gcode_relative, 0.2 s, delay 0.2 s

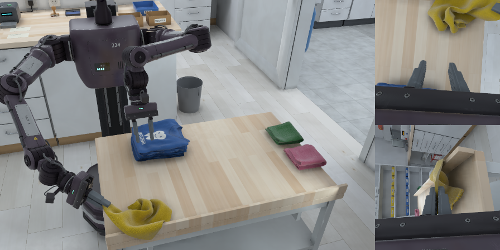R 764 -98 883, 58 74 -32, 0 -39 -92, 3. L 577 66 981, 47 1 -88, 0 -100 0, 40. Base. Camera 1563 -74 1713, -79 24 -56, 28 96 2

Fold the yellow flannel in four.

T1 G91 G1 X-19.4 Y-6.8 Z12.2 A-2.4 B1.3 C1.8 S0.0
